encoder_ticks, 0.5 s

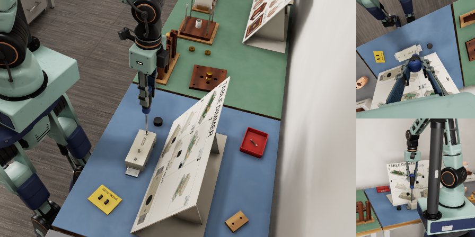R joints -39 8 -18 124 3 49 -166, 371 136 1071, 0 0 -100, -8 100 0, 31. Torso joints 430. Base. Camera 710 -442 1750, -25 61 -76, 89 46 7
1602,2142,1838,3453,2085,2604,159,31,430,0,0,2048

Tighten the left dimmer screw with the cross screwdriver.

1699,2142,1938,3450,2071,2607,78,0,430,0,0,2048
